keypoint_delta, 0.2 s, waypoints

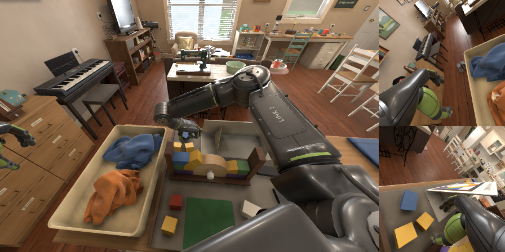R 0 489 402, 5 100 -8, 88 -1 47, 62, tips 15 8 124, 24 85 126, 6 85 125, -10 40 66, -21 39 59. L -465 301 192, -9 100 0, 36 3 -93, 61, tips 15 -9 124, 24 -85 125, 6 -85 125, -10 -40 66, -21 -39 60. Base. Head -20 45. Camera 1385, 0 71 71, 100 0 0

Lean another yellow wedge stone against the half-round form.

R511535501478502538502502498t500500500i500500500m500500500r500500500l500500500 L500501499500499501500499501t500500500i500500500m500500500r500500500l500500500 B500500501 E503500
